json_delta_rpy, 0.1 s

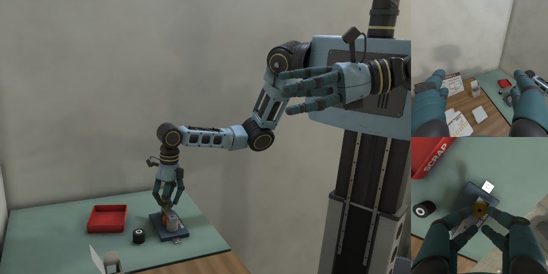R 315 -477 76, 1 0 -100, -99 -14 -1, 20, tips 19 -18 131, 19 18 131, -19 11 130, -19 -10 130. L 440 -22 512, 54 -81 -22, -83 -56 3, 112, tips 19 66 131, 19 -66 131, -19 -66 131, -19 66 131. Camera 1020 292 620, -72 -63 -30, -67 74 4

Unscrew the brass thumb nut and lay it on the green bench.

{"right": {"position": {"x": -3.0, "y": -1.5, "z": 0.0}, "rotation": {"roll": 0.0, "pitch": 0.0, "yaw": 12.0}, "grip": 0.04}, "left": {"position": {"x": 0.1, "y": 0.4, "z": 0.0}}}
